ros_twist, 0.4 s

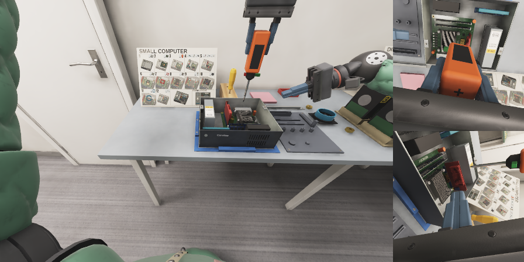R 629 -245 177, 0 88 -47, 0 47 88, 0. L 620 -102 314, 0 0 -100, 1 100 0, 42. Base. Camera 143 8 395, 74 11 -67, 15 -99 0

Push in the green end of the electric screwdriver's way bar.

right_twist: {linear: {x: 0.001, y: -0.002, z: 0.001}, angular: {x: 0.00, y: -0.01, z: 0.01}}
right_gripper: {position: 0.000}
left_twist: {linear: {x: 0.019, y: -0.159, z: -0.110}, angular: {x: 0.00, y: 0.00, z: 0.00}}
left_gripper: {position: 0.032}
cmd_vel: {linear: {x: 0.000, y: 0.000}, angular: {z: -0.003}}
